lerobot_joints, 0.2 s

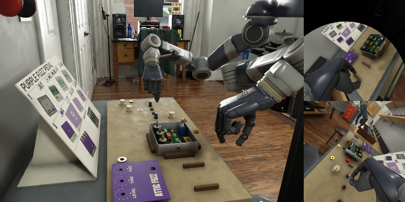R joints 48 56 -54 80 85 -97 -63, 491 -204 91, 0 6 -100, 8 100 6, 0, tips 15 37 124, 16 56 125, 7 44 66, -10 41 59, -21 41 54. L joints -43 68 82 128 -35 -115 -90, 396 225 131, 2 -1 -100, -91 41 -2, 12, tips 15 -28 125, 15 -66 126, 6 -44 74, -10 -40 66, -21 -39 60. Torso joints 486. Base. Camera 669 680 405, -17 -93 -34, -99 17 1
{"right_j1.pos": 47.7, "right_j2.pos": 55.6, "right_j3.pos": -54.2, "right_j4.pos": 80.1, "right_j5.pos": 84.8, "right_j6.pos": -96.8, "right_j7.pos": -63.5, "right_grip.pos": 0, "right_thumb_x.pos": 15.1, "right_thumb_y.pos": 37.2, "right_thumb_z.pos": 124.3, "right_index_x.pos": 16.3, "right_index_y.pos": 56.2, "right_index_z.pos": 125.5, "right_middle_x.pos": 6.6, "right_middle_y.pos": 43.6, "right_middle_z.pos": 66.4, "right_ring_x.pos": -9.6, "right_ring_y.pos": 41.0, "right_ring_z.pos": 59.4, "right_little_x.pos": -21.2, "right_little_y.pos": 40.7, "right_little_z.pos": 53.6, "left_j1.pos": -42.6, "left_j2.pos": 67.6, "left_j3.pos": 81.7, "left_j4.pos": 128.2, "left_j5.pos": -35.2, "left_j6.pos": -115.3, "left_j7.pos": -89.5, "left_grip.pos": 13, "left_thumb_x.pos": 15.1, "left_thumb_y.pos": -27.6, "left_thumb_z.pos": 124.6, "left_index_x.pos": 15.1, "left_index_y.pos": -65.7, "left_index_z.pos": 125.8, "left_middle_x.pos": 6.2, "left_middle_y.pos": -43.9, "left_middle_z.pos": 74.0, "left_ring_x.pos": -10.0, "left_ring_y.pos": -40.1, "left_ring_z.pos": 66.0, "left_little_x.pos": -21.4, "left_little_y.pos": -38.8, "left_little_z.pos": 59.5, "t1.pos": 485.9, "forward.pos": 0.0, "left.pos": 0.0, "turn_left.pos": 0.0}

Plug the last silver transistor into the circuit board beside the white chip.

{"right_j1.pos": 46.4, "right_j2.pos": 49.7, "right_j3.pos": -56.8, "right_j4.pos": 93.4, "right_j5.pos": 74.1, "right_j6.pos": -87.4, "right_j7.pos": -40.8, "right_grip.pos": 0, "right_thumb_x.pos": 15.9, "right_thumb_y.pos": 43.5, "right_thumb_z.pos": 122.2, "right_index_x.pos": 17.2, "right_index_y.pos": 50.0, "right_index_z.pos": 123.4, "right_middle_x.pos": 6.6, "right_middle_y.pos": 43.5, "right_middle_z.pos": 66.2, "right_ring_x.pos": -9.7, "right_ring_y.pos": 41.2, "right_ring_z.pos": 59.2, "right_little_x.pos": -20.8, "right_little_y.pos": 40.6, "right_little_z.pos": 53.5, "left_j1.pos": -42.6, "left_j2.pos": 67.6, "left_j3.pos": 81.8, "left_j4.pos": 128.2, "left_j5.pos": -35.1, "left_j6.pos": -115.3, "left_j7.pos": -89.5, "left_grip.pos": 13, "left_thumb_x.pos": 15.0, "left_thumb_y.pos": -27.4, "left_thumb_z.pos": 124.5, "left_index_x.pos": 14.9, "left_index_y.pos": -65.7, "left_index_z.pos": 125.8, "left_middle_x.pos": 6.1, "left_middle_y.pos": -43.9, "left_middle_z.pos": 73.8, "left_ring_x.pos": -10.1, "left_ring_y.pos": -40.1, "left_ring_z.pos": 65.9, "left_little_x.pos": -20.6, "left_little_y.pos": -38.9, "left_little_z.pos": 59.4, "t1.pos": 486.3, "forward.pos": -0.1, "left.pos": 0.0, "turn_left.pos": 0.0}
